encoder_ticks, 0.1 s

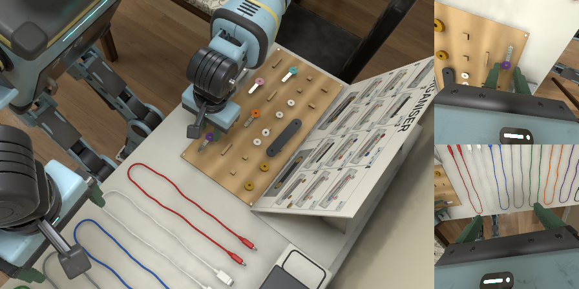R joints 146 65 -82 110 -68 114 -130, 425 -345 272, 0 1 -100, 0 -100 -1, 110. L joints 119 16 -92 107 88 -88 -2, 428 7 38, -1 -1 -100, -100 4 1, 30. Torso joints 344. Base. Camera 660 -363 813, -23 40 -89, 84 53 2
3710,2784,1113,3294,1271,3342,571,110,3403,2233,1005,3261,3047,1047,2027,30,344,0,0,2048

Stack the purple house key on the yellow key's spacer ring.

3710,2784,1113,3294,1271,3342,571,110,3395,2235,999,3260,3036,1054,2024,30,344,0,0,2048
